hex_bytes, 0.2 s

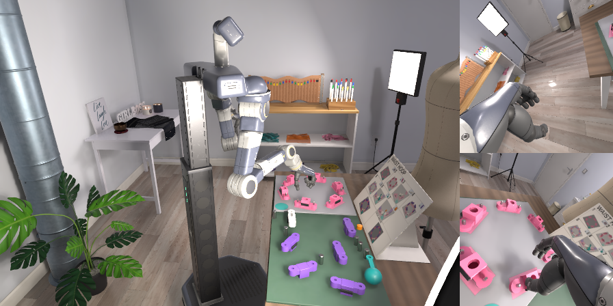R 327 738 1333, 1 100 -1, 93 0 37, 49, tips 14 15 124, 24 79 125, 6 79 125, -10 40 66, -21 39 60. L 49 637 1884, 0 100 0, -91 0 -42, 49, tips 15 -15 124, 21 -79 125, 4 -79 125, -12 -79 122, -28 -81 109. Base. Camera 849, -2 38 93, 100 4 0

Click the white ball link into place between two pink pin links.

63B5F48097EE803A007C28008008008008008008008008008008008008008008008048027FD8008008007DC800800800800800800800800800800800800800800800800800800
